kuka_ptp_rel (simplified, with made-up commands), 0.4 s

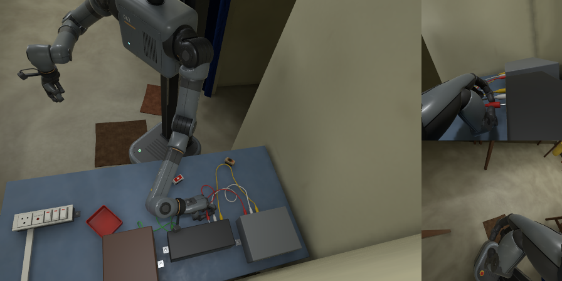R joints 12 49 -27 132 50 -110 148, 439 -192 168, 7 56 -83, -6 -82 -56, 6, tips 17 30 108, 25 62 109, 6 44 75, -13 40 67. L joints 16 11 24 58 -52 -109 146, 349 585 44, -20 53 -82, 91 -22 -36, 0, tips 17 -34 108, 25 -55 109, 6 -45 63, -14 -43 56. Torso joints 723. Base. Camera 659 653 1049, -50 -24 -83, -62 77 15

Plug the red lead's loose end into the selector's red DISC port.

R: GRIP(6.0)
L: PTP_REL {A1 0.62, A2 0.38, A3 0.06, A4 -1.01, A5 0.15, A6 0.21, A7 0.21}
